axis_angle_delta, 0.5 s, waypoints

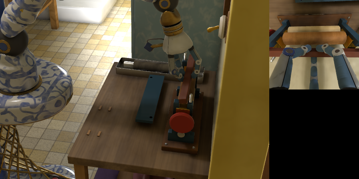R 632 23 179, 28 -1 -96, 48 87 13, 22, tips 0 -17 146, 14 7 145, -22 12 148. Base. Camera 726 -1081 840, -19 82 -55, 97 22 0

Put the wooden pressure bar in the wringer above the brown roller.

position: -0.6 -0.1 -0.5; rotation: -0.23 0.97 -0.03 1.0; gripper: 0.6; thumb: 0.0 0.4 -0.2; index: -0.5 -0.1 -0.3; middle: 1.4 -0.7 -0.6
